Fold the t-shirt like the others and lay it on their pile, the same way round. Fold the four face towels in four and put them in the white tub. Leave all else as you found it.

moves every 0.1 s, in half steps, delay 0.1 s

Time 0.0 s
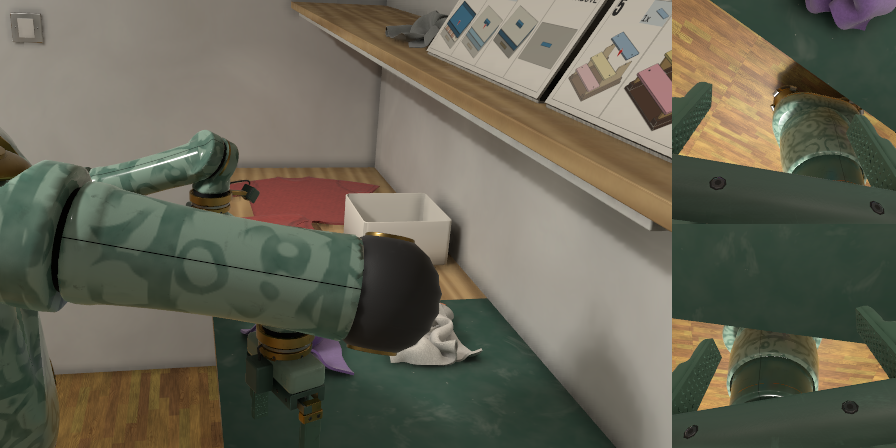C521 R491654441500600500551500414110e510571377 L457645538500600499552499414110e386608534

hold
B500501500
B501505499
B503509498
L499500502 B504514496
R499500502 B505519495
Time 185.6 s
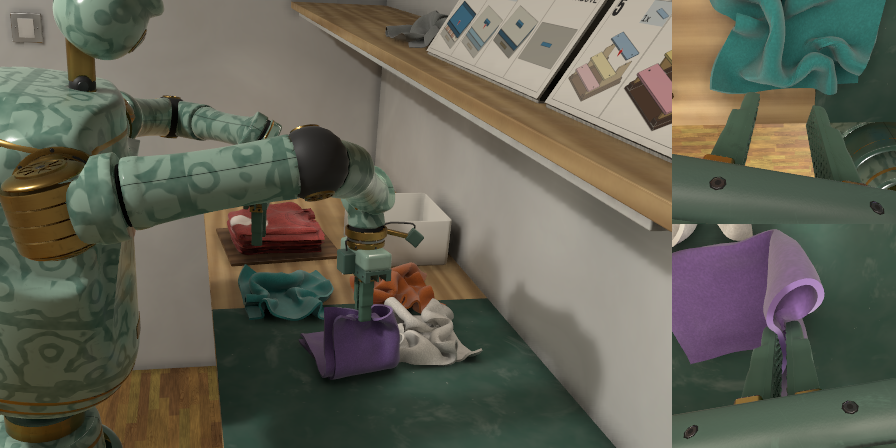C521 R522656531502600492533492406006e496572476 L472650602500600500491500400040e419599654

B497529500
B498523500
B499511500
hold
hold
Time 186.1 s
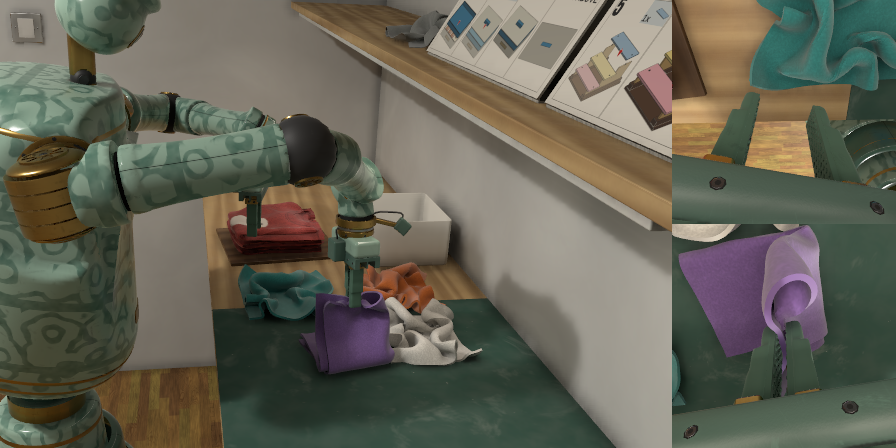C521 R519656542502600491533491406006e493572485 L469651613500600499491499400040e416599663

hold
hold
hold
hold
hold
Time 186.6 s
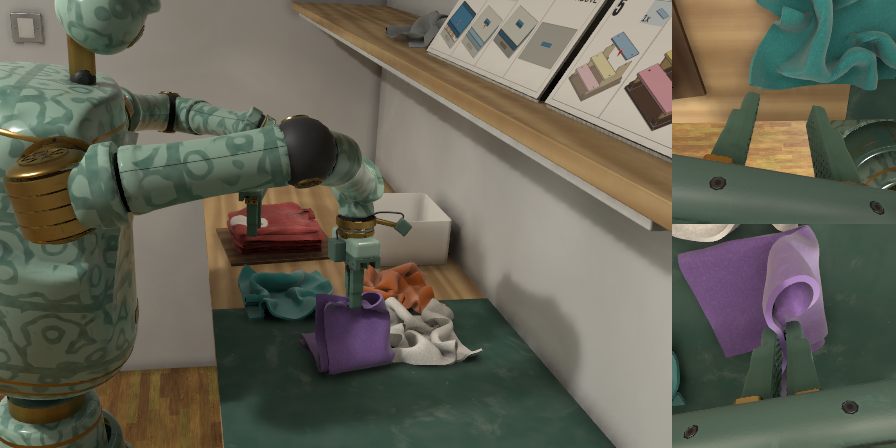C521 R519656542502600492533491406006e493572485 L469650613500600500491500400040e416599663

R496502505496500499500
R495506511494500498500
R492512519491500495500
R491516522487500494500
R489520524485500495500
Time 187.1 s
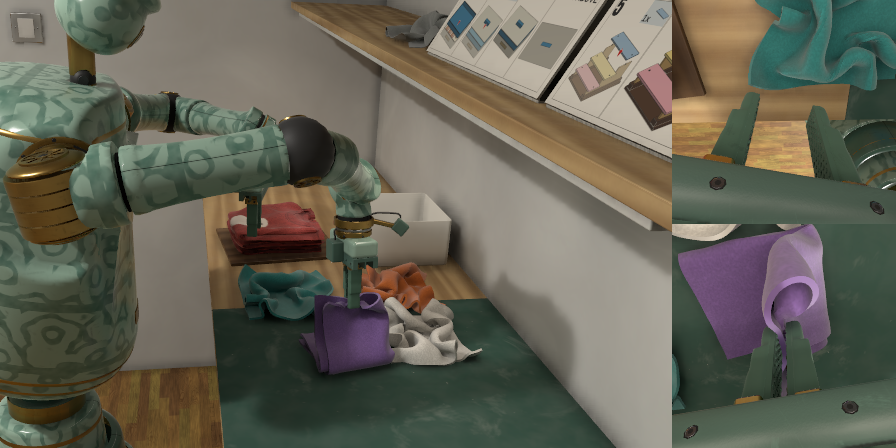C521 R517658545504599487532486406006e492573492 L469650613500600500491500400040e416599663

R489520524485500495500
R489524522485500493500
R491524522485500493500e482536545
R492526520487500494500e486548540
R492528519487500494500e483546537
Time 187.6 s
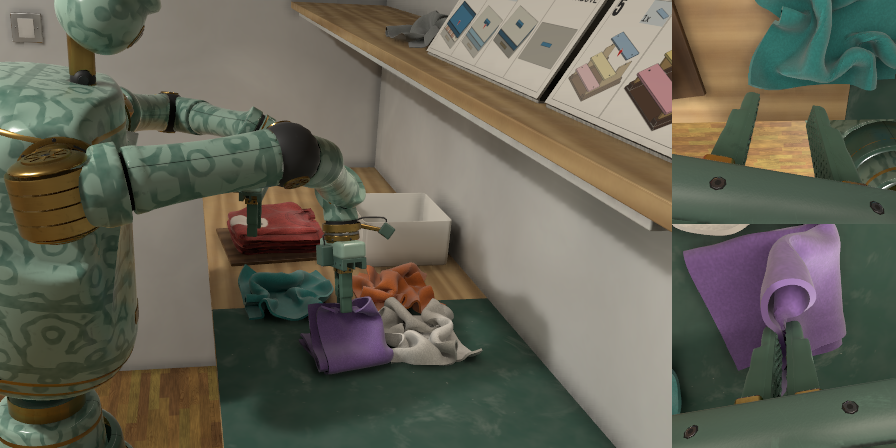C521 R515664551509596473531472409006e487582505 L469650613500600500491500400040e416599663

R493530515487498494500e478544537
R493532515489498495500e478548537
R494530513489500495500e475546534
R495530511490500497500e474546532
R498522512493498496500e477550522
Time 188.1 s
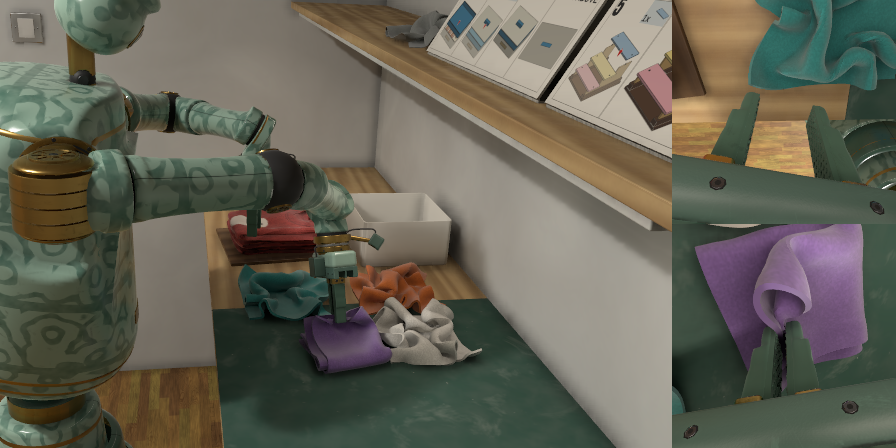C521 R513673555513592463530461413006e481594514 L469650613500600500491500400040e416599663

R498518508495498496500e483550509
R498510499497500497500e493534502
R501504498
hold
hold
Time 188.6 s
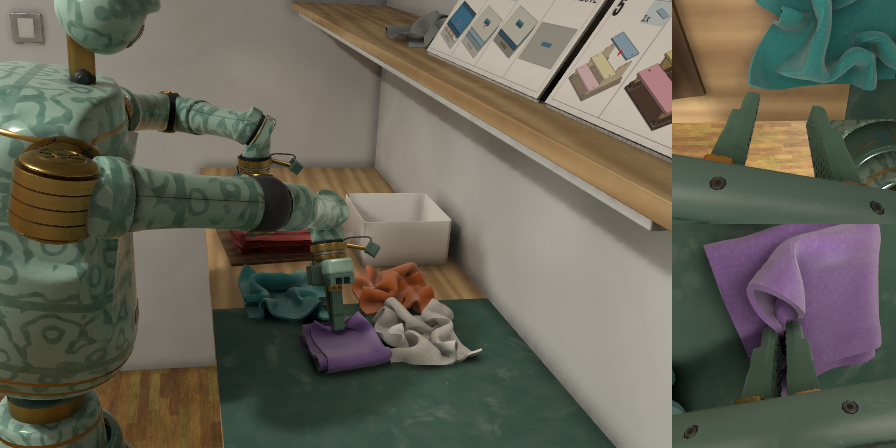C521 R513676556514591460530458414006e478601515 L469650613500600500491500400040e416599663

R498498501504500501500
R498498501508500502508
R498498501513500506500
R496498505517500507510
R496500507521500506500
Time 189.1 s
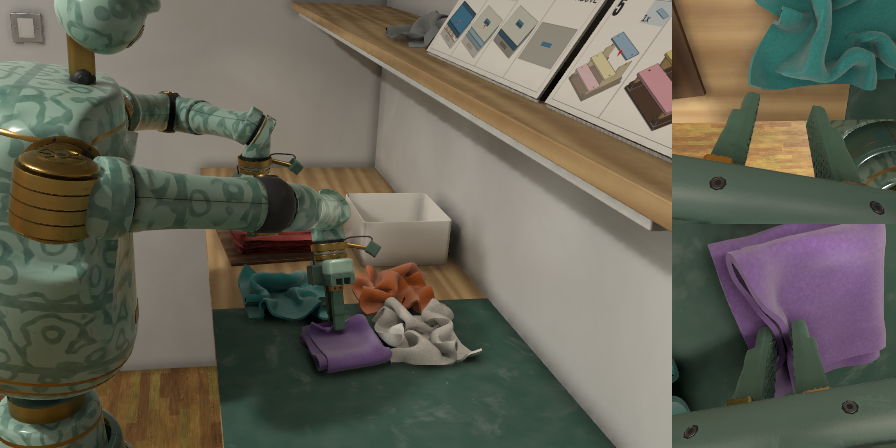C521 R513676557511594467531465412024e482600510 L469650613500600500491500400040e416599663

R493500508523502507500
R492500514522502509500
R491502522522500509500
R489504530523500507500
R487504536521500506503
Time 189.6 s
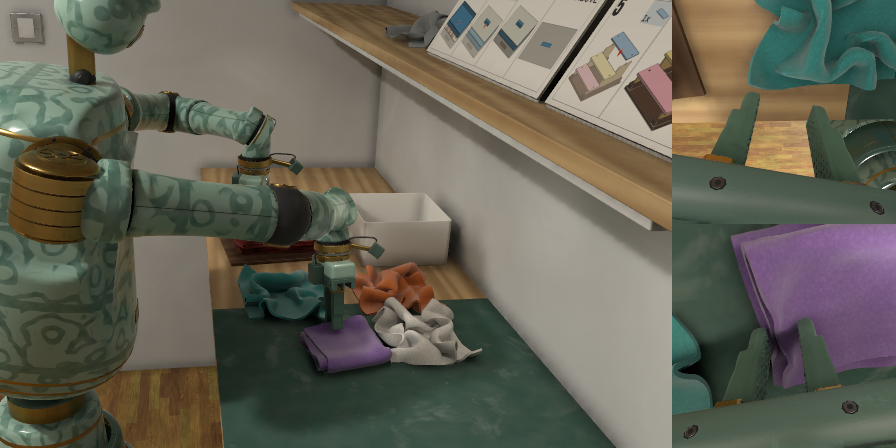C521 R511676561504599486532485406024e486602502 L469650613500600500491500400040e416599663

R489500530521500506500
R491492524521500506500
R493470515517500505500
R496448505511500503503
R496444493
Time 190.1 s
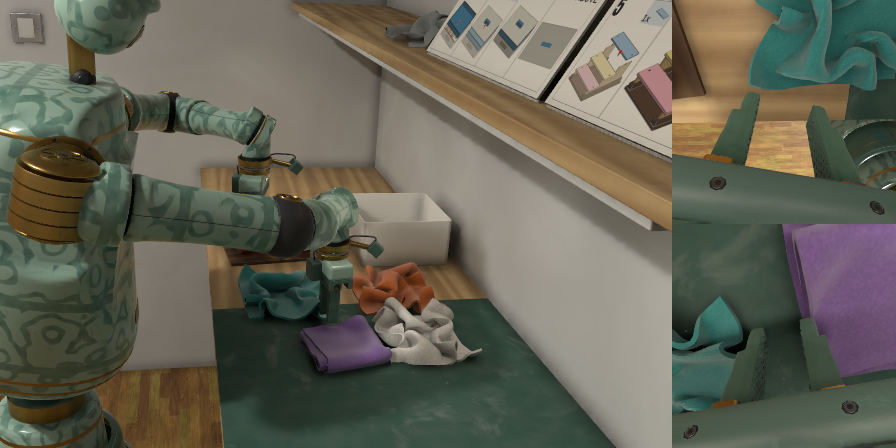C521 R508673568499600503532503405030e489602497 L469650613500600500491500400040e416599663

R496454478499500502500
R499462462496500501500
R499464449496500499503
R497466441e518482439
R499470435498500501500e515484436
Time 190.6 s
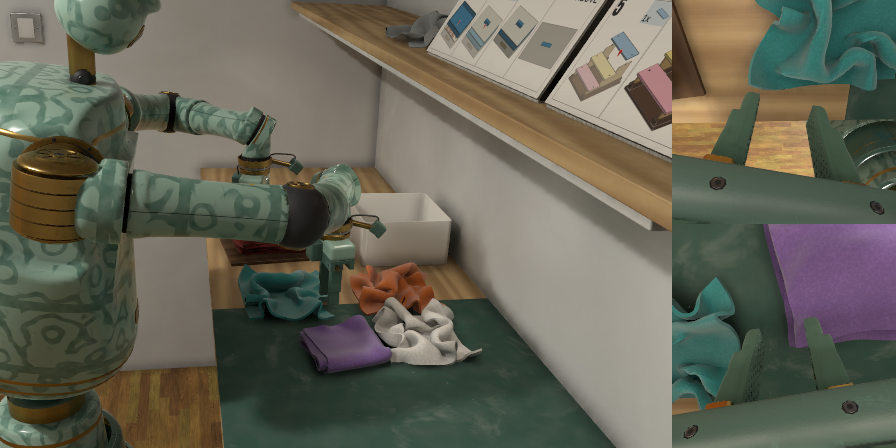C521 R508661559500600503532503405033e494595485 L469650613500600500491500400040e416599663

R500476431496500501500e513482437
R498478430496500501503e509482436
R499482435496502501500
R498484437
R499486441498506499500
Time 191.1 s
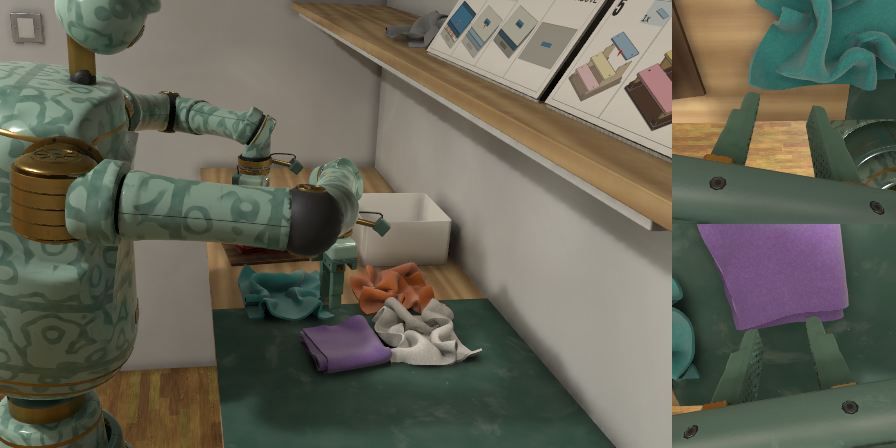C521 R508655541500600500531500405036e496590468 L469650613500600500491500400040e416599663

R500486444498510499500
R500488444499510502500
R499488441499510502500
R501488442500510500500
R501488442498510499500
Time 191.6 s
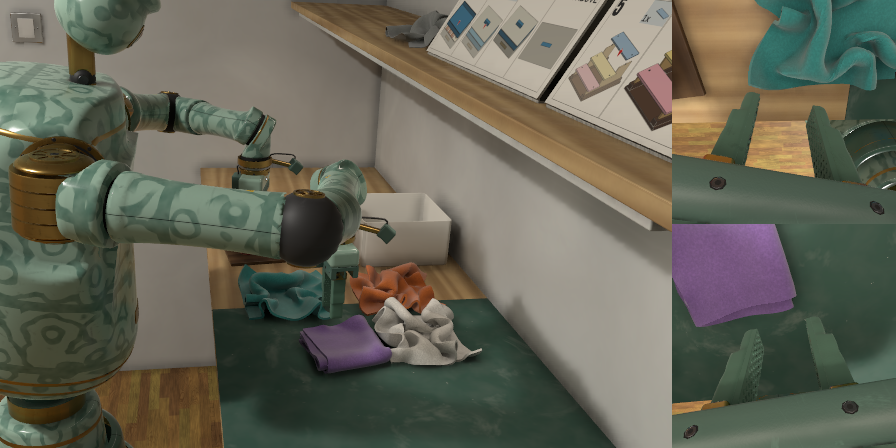C521 R509652526500600500524500403036e495588453 L469650613500600500491500400040e416599663

R501488442498510499500
R499490441499512502503e485500445
R500492439499512502500e483502447
R501492440500510500500
R501492440500510500500
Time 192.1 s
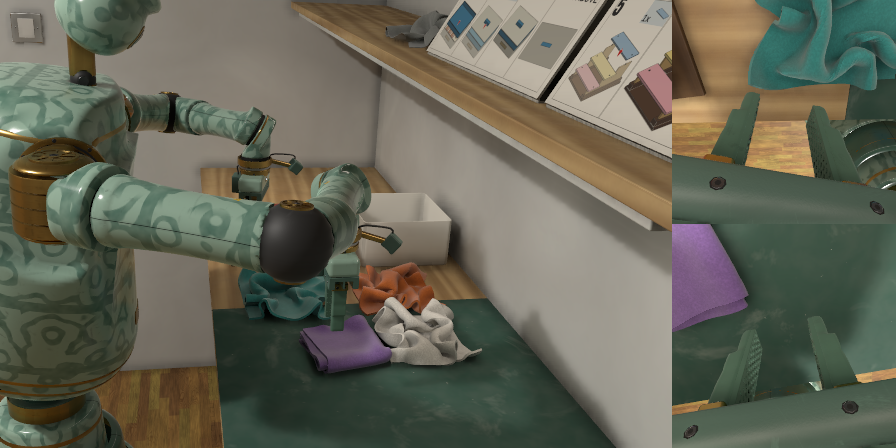C521 R509649510500600500514500401039e490587439 L469650613500600500491500400040e416599663

R500492439500510500500
R502494438498510499500
R502496438498510501500
R501496442499510502500
R502496446500508500500
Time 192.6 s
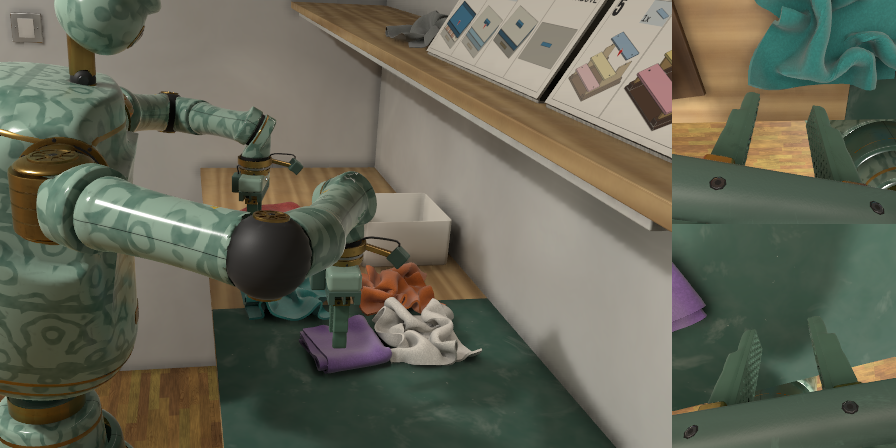C521 R510648494500600500505500400039e483585425 L469650613500600500491500400040e416599663

R503498457500506500500
R501500469500506500500
R500500485
R499498496
hold
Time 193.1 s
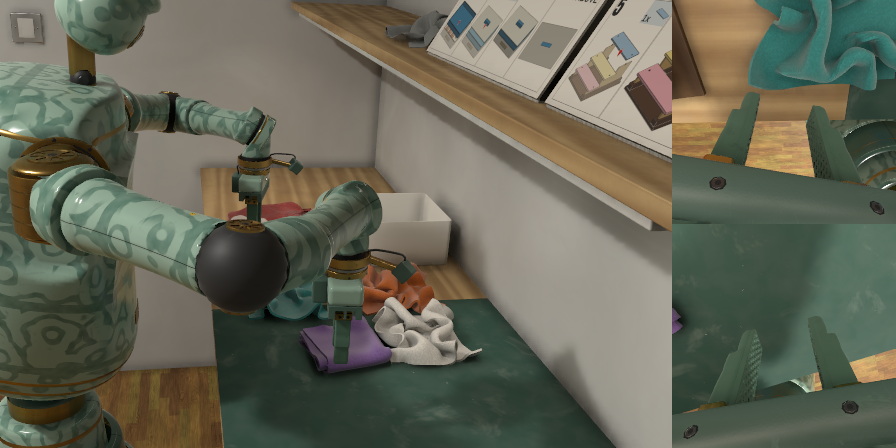C521 R510648486500600500500500400039e479585420 L469650613500600500491500400040e416599663

hold
B500500499
B504500493
B509501483
R502502499 B515501474
B519501467
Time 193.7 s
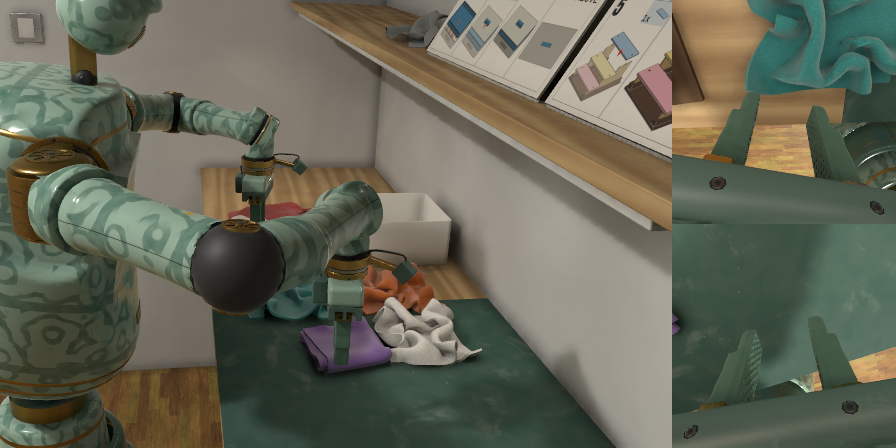C521 R511647482500600500496500400039e478585417 L474650611501600500488500401040e426599662

B519501465
B518501467
B514501475
B508501486
hold
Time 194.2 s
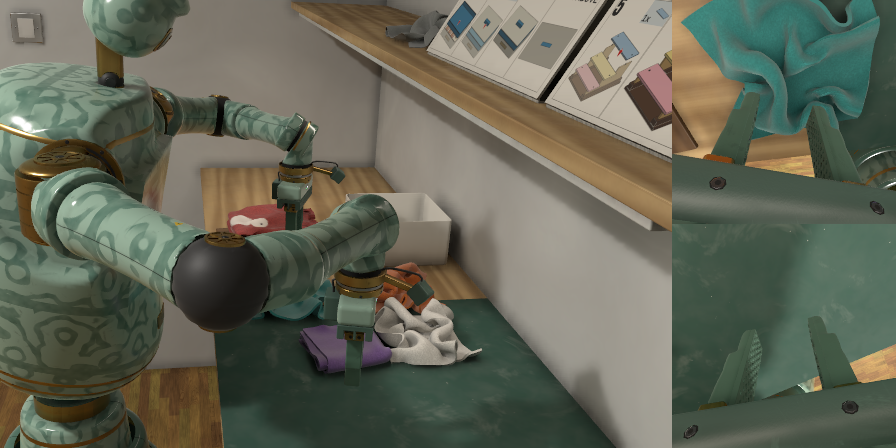C521 R515648470500600500485500401039e475585410 L492650602500600500477500403040e447599659

hold
hold
hold
L507500483502496501500
L514500467502490501500
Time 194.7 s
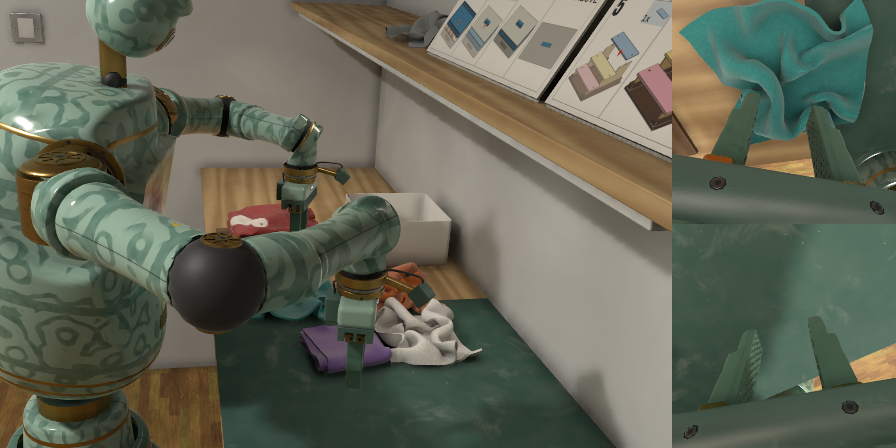C521 R515648470500600500485500401039e475585410 L493650602500600500477500403040e449600658

L524500449504486499500
L528504435504482499500
L531506426506480500500
L534508422506478500500
L534510421506478500500
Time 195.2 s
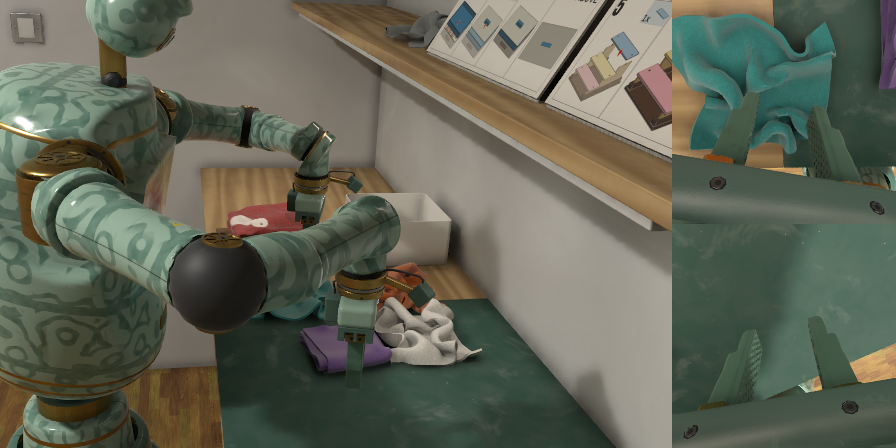C521 R515648470500600500485500401039e475585410 L500652586499600504492504400040e468603646

L532512420504478499503
L530514421504478499500
L529516423505476497500e555508422
L529518423505476497500e547510420
L527520425504478499500e541508418
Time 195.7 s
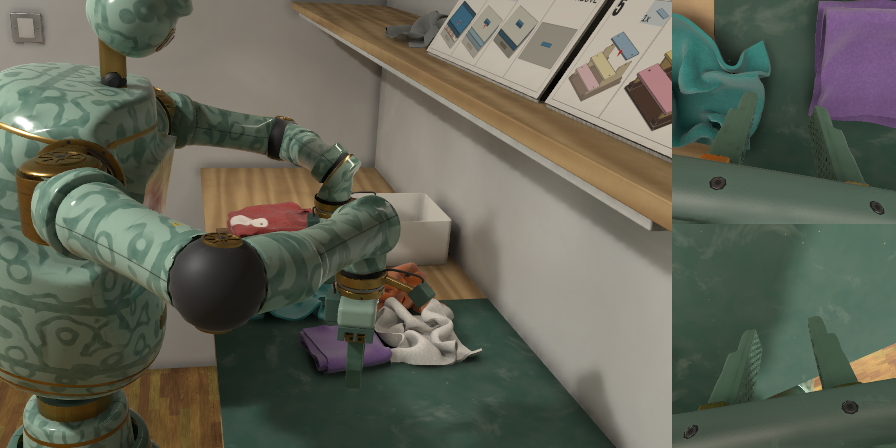C521 R515648470500600500485500401039e475585410 L509656565498599510514510402043e485604625

L526522426506484500500e535508419
L526528426506488502500
L526534426506488502500
L523540430506490502500
L520542435504492499500
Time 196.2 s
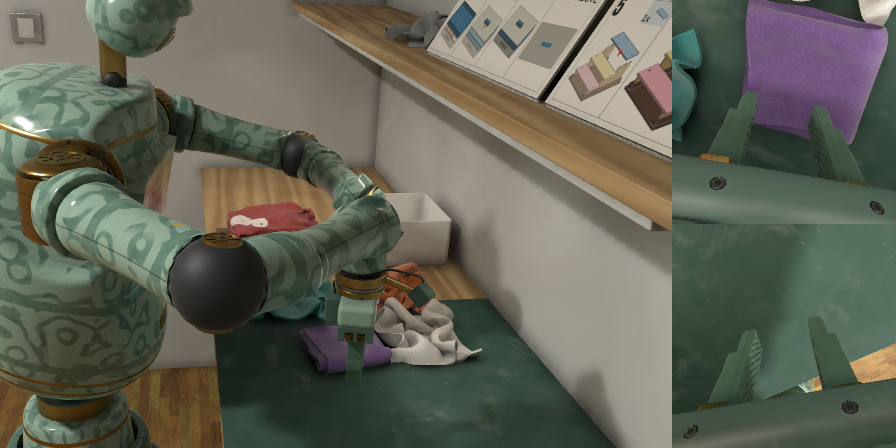C521 R515648470500600500485500401039e475585410 L516663545494598517528517406043e493607601

L517544443504492499500
L514538454502494499500
L510528466502496501500
L503516482500498500500
L500506494
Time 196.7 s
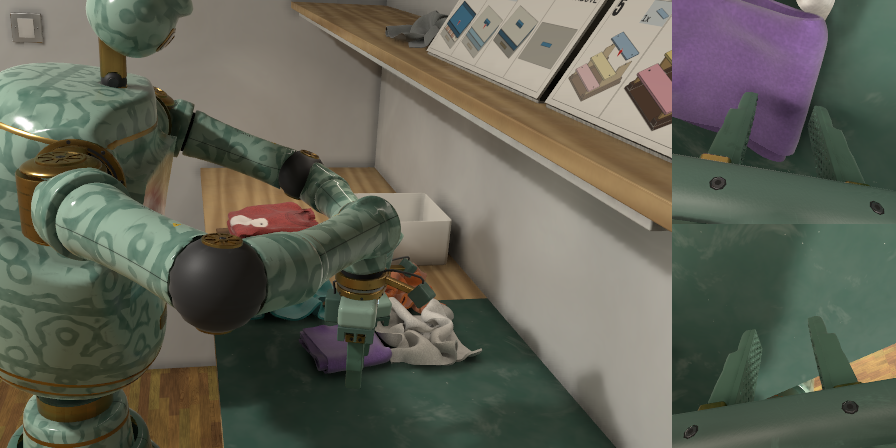C521 R515648470500600500485500401039e475585410 L520673533492598520533522408043e493611586

hold
hold
L500504500
L500508500
L499514502e494516498
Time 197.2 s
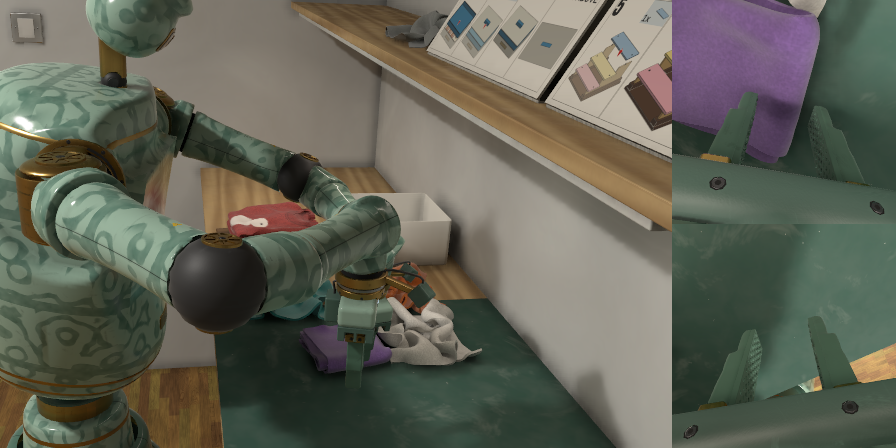C521 R515648470500600500485500401039e475585410 L520674532493598520533521408043e493612586

L499518502
L498520501
L498518499
L500516500498498499500
L500510500
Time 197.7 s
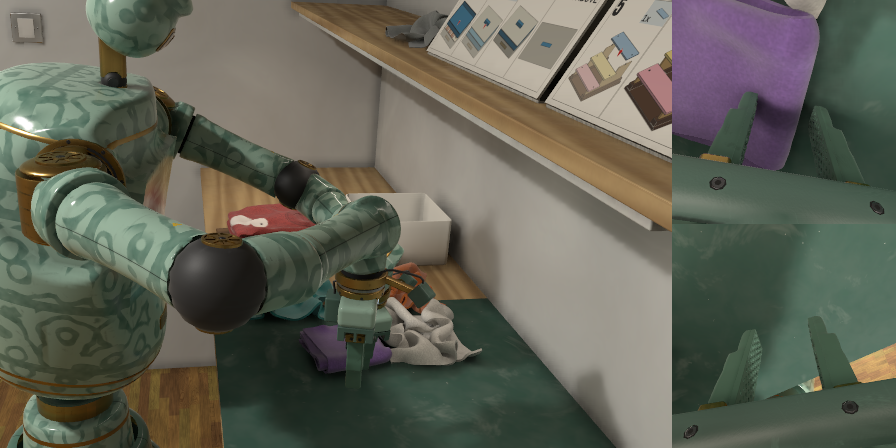C521 R515648470500600500485500401039e475585410 L520678533493598520533521408043e491616586

L499504502
hold
hold
L500500500
L500502500
L498504499
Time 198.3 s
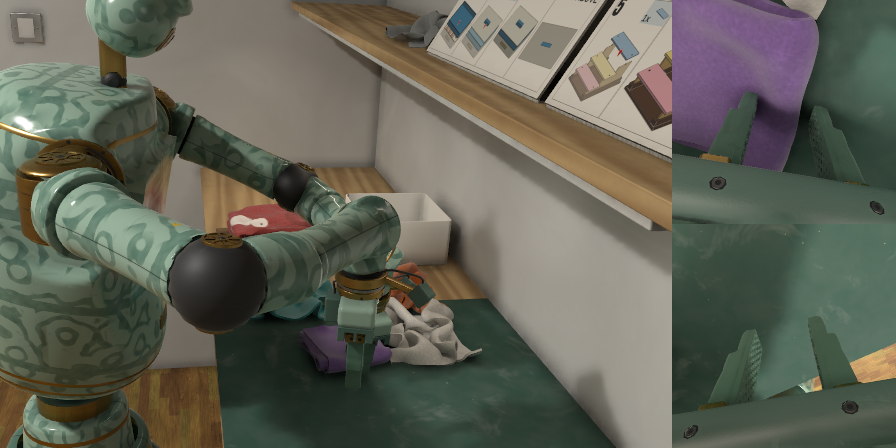C521 R515648470500600500485500401039e475585410 L520680533493598519534520408043e491616586

L498504499
L500504500
L500504500
hold
L499502502
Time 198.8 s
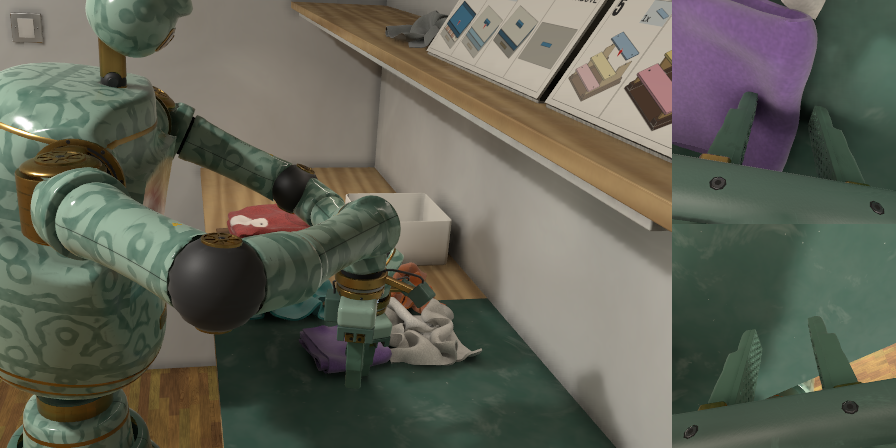C521 R515648470500600500485500401039e475585410 L520681533493598519534520408043e491617586

hold
L499504502
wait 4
L500504500502500501500
L499504502504500501500
L499504502506500502500
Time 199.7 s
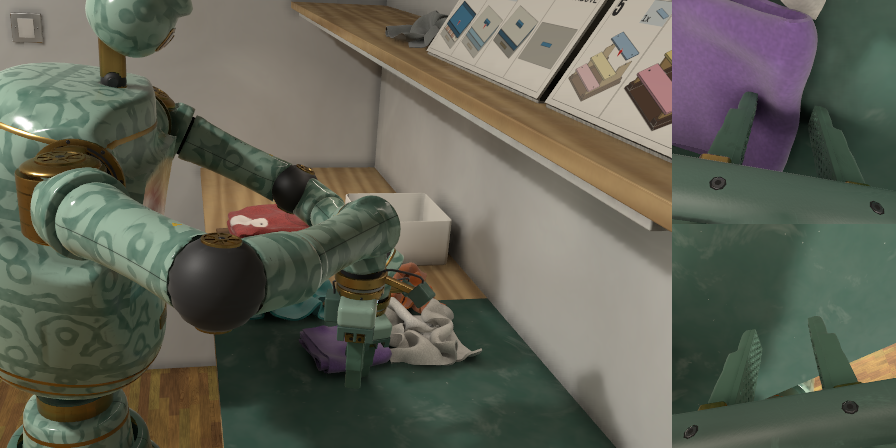C521 R515648470500600500485500401039e475585410 L520681533492598520534522408043e491617584

L498502501504500501494
L496504505
L498504506502502501494
L498502506
L498502506502500501493
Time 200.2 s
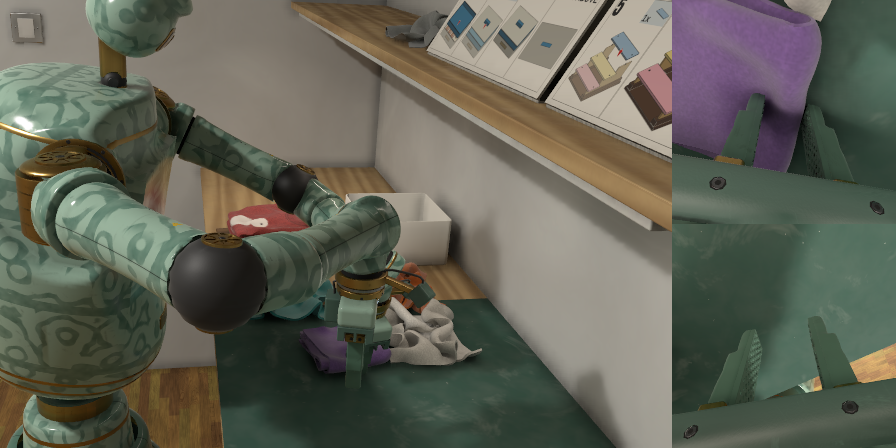C521 R515648470500600500485500401039e475585410 L520681533491597523533525409031e491616583

L498502508504500501500
L496504507504500501495
L497504510504500501500
L497502510504500501493
L497502510506500502500
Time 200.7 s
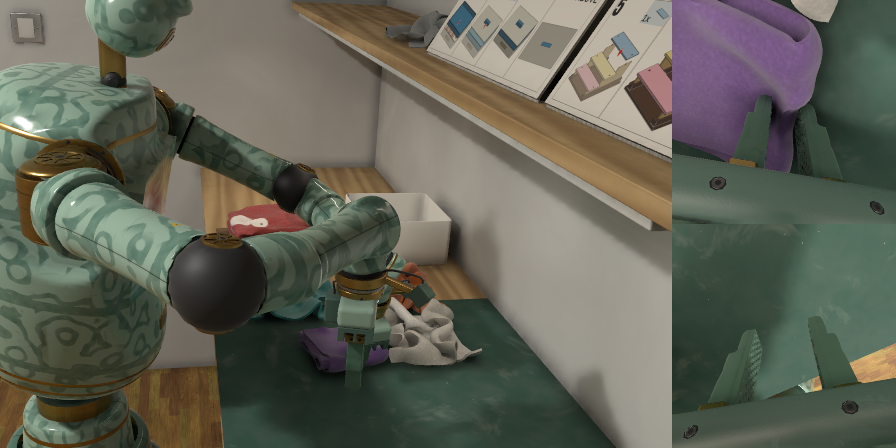C521 R515648470500600500485500401039e475585410 L520681534490596526533528410016e491615583

L497504510508500502494
L497504511510500503500
L497506511510500503494
L497504510
L497506510504500501495
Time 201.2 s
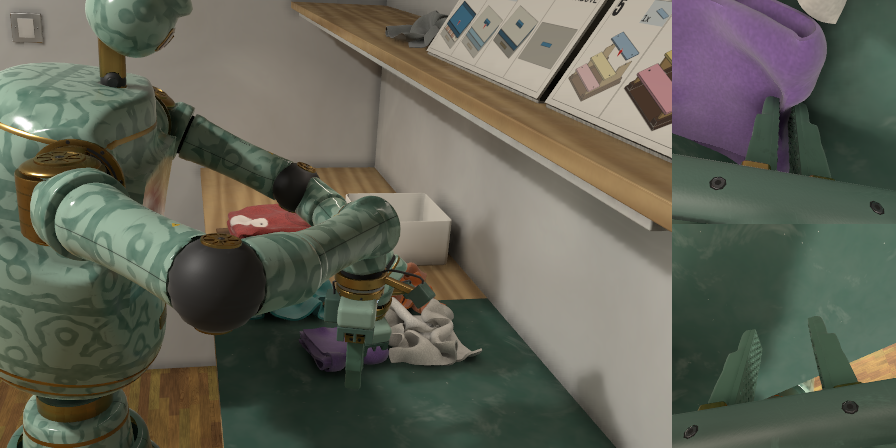C521 R515648470500600500485500401039e475585410 L519680535488594532532534411009e491614580

L499508510504500501495
L500508508
L500506506
hold
L500506508
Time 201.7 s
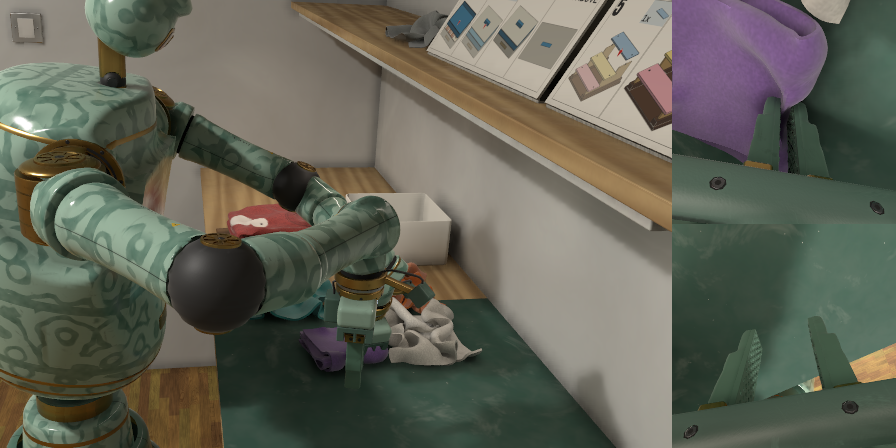C521 R515648470500600500485500401039e475585410 L519679536488594533532535412008e491614580

hold
L500506506
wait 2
L497492510
L496478513
L493460517504500501500
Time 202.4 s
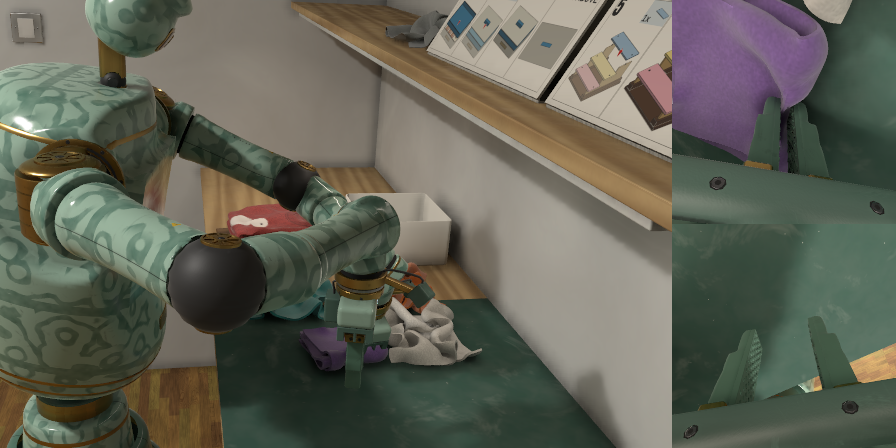C521 R515648470500600500485500401039e475585410 L519678537488594533532535412008e492612582

L490446518
L491436522504502501500
L492430525504504501500
L493426529506510502500
L493424531506518502500
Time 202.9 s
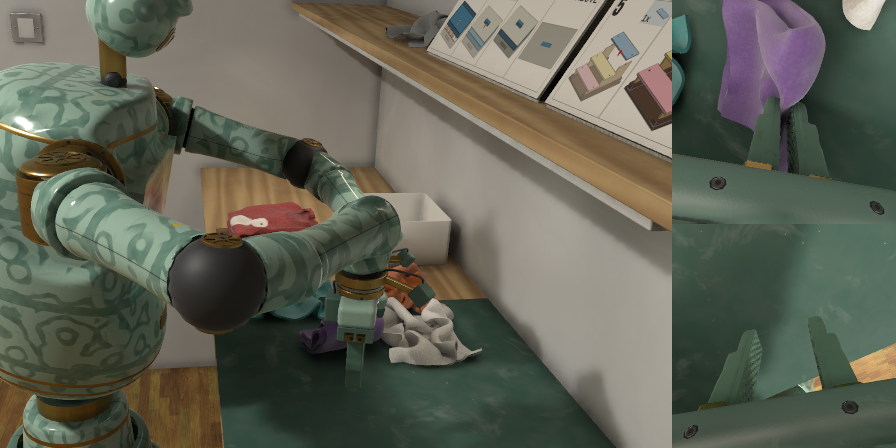C521 R515648470500600500485500401039e475585410 L517663542489593535529537412008e496600590

L494422534506522502500e507444531
L496424534505522504500e503438530
L497434532505522504500e501436525
L496444528506524502500e497444522
L497458524506526500500e498462520
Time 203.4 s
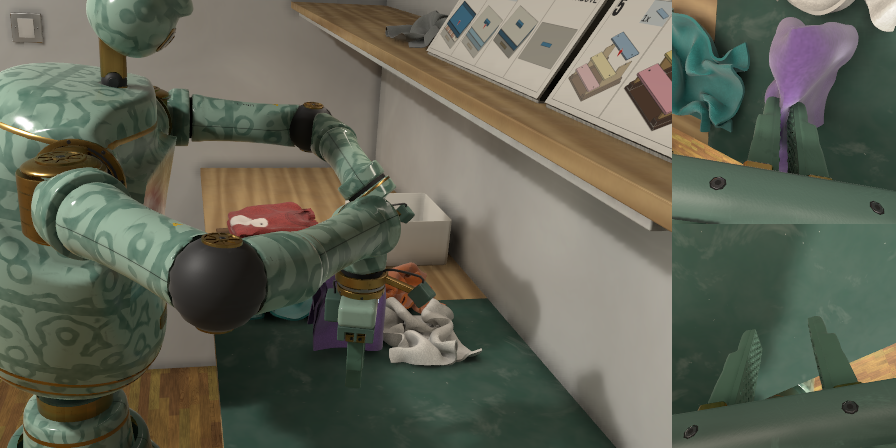C521 R515648470500600500485500401039e475585410 L516645551496592540512540409008e496585598

L501466523506528500500e497468516
L506472521506530500500e496468513
L507472519506530500500
L507476517506530500500
L510478516505530497500
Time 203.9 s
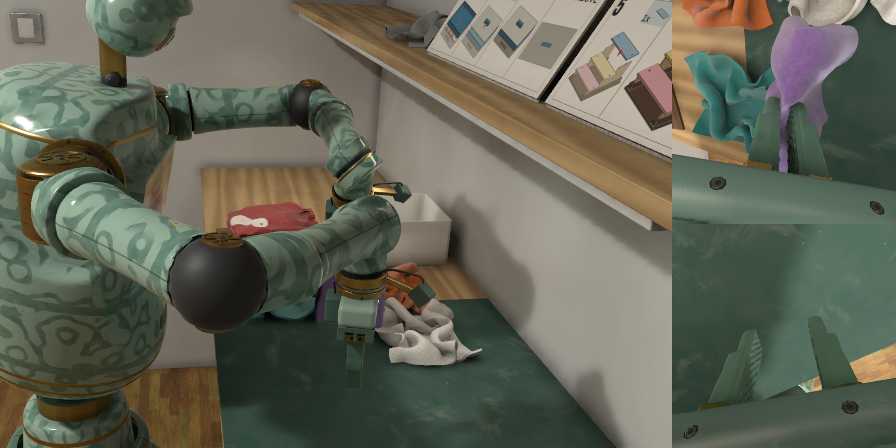C521 R515648470500600500485500401039e475585410 L517636556507589544488545411008e495578602

L512480516505530497500e495482515
L512480516506530500500
L512482514506528500500
L514484515507528498500
L514486515507530498500e494496519
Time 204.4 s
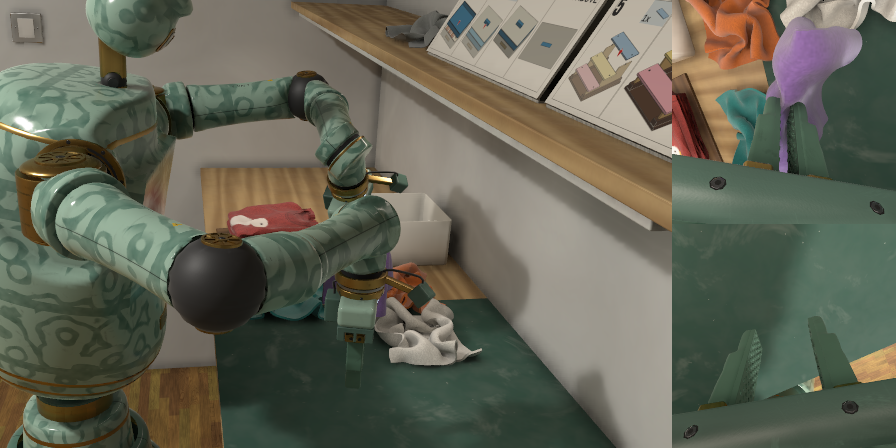C521 R515648470500600500485500401039e475585410 L520631560520587545466549420008e494576607

L516488515506532500500e494496521
L516488517504530499500e493510529
L514490517505530497500
L515490519506530495500
L515490519506528493500e490516533
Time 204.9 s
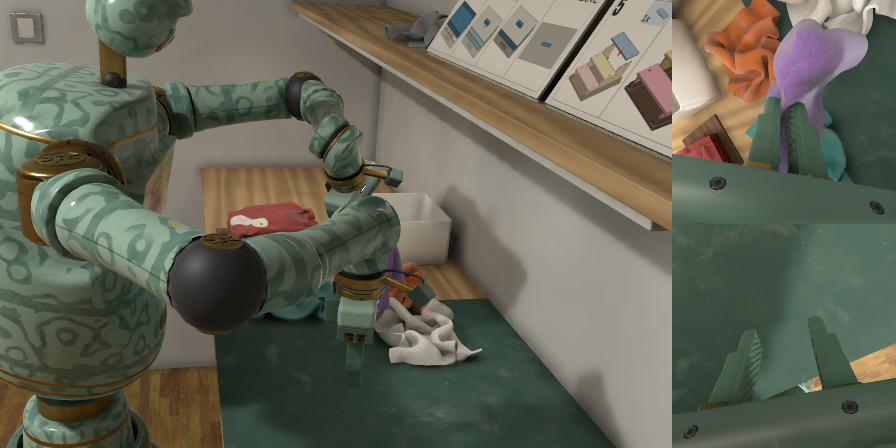C521 R515648470500600500485500401039e475585410 L525629565534585541447553434008e492579614

L515492519505528491500e488512534
L517492520505528491500
L517492520504530493500
L519492520504530493500
L521492521505528491500
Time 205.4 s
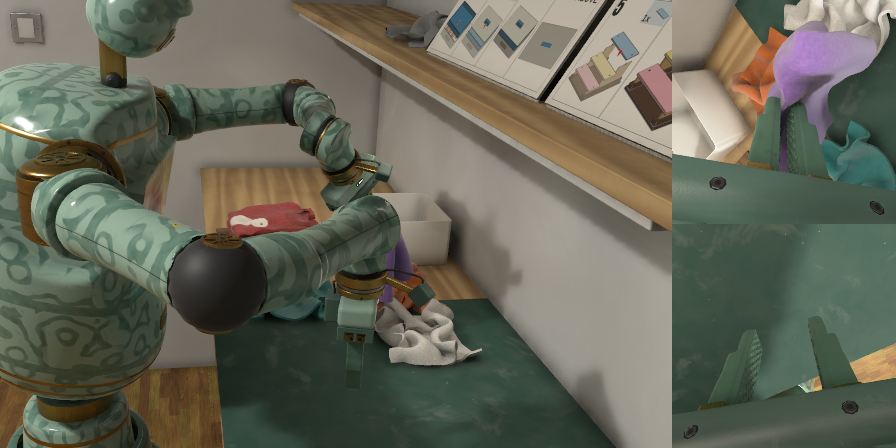C521 R515648470500600500485500401039e475585410 L529627570550581533435559452008e488585624

L520492523505528489500
L520494523505528489500
L520494523505528491500
L520494523505528491500
L522494523505530491500e464546535
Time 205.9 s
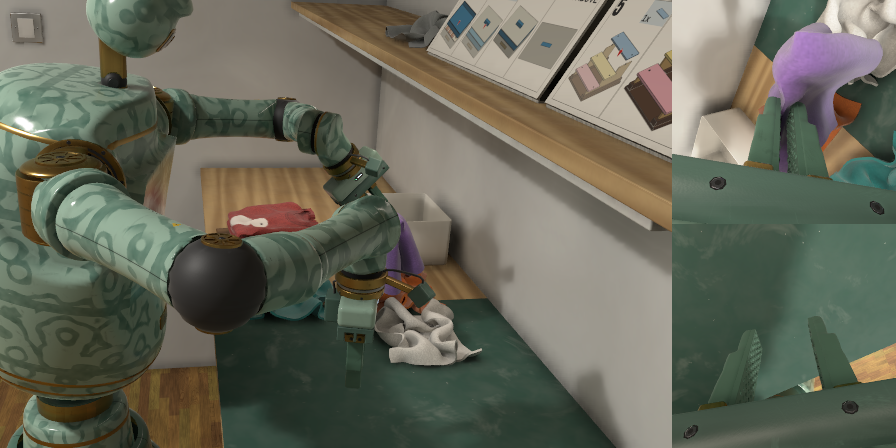C521 R515648470500600500485500401039e475585410 L535625576563575521431566471008e481596634

L522494525505530491500e460544536
L522494525505528489500e462524535
L520494523505528489500e462514535
L519496520505526491500e465508531
L516498517504520493500
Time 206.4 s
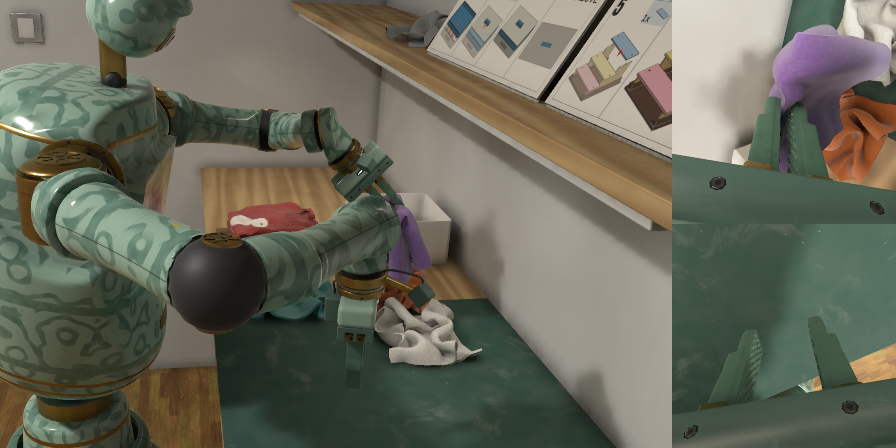C521 R515648470500600500485500401039e475585410 L541624582572569507432573491008e471603643

L513498512504516495500
L507498506
hold
hold
L498498499
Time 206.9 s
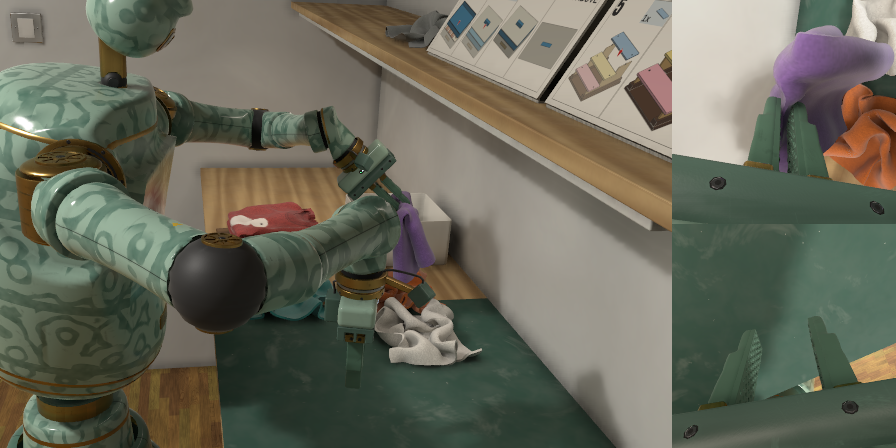C521 R515648470500600500485500401039e475585410 L544624584574567501433574498008e468603646

hold
hold
hold
hold
hold
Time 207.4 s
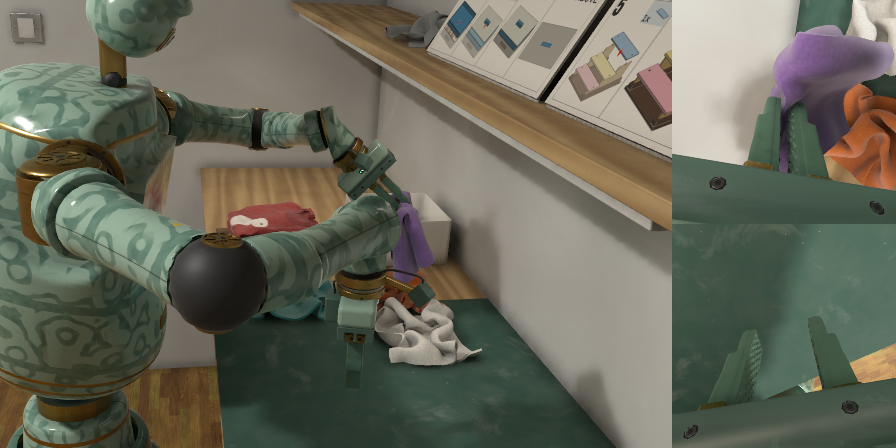C521 R515648470500600500485500401039e475585410 L544624584574567501433574498008e469603646

hold
hold
hold
hold
hold
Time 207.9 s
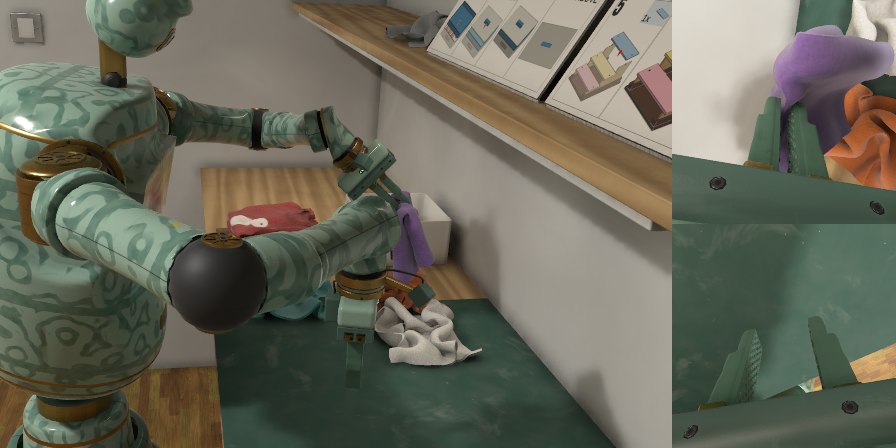C521 R515648470500600500485500401039e475585410 L544624584574567501433574498008e469603646

hold
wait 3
L508494502501502498500
L517490505501502496500
L529484507
L537482509501502496500
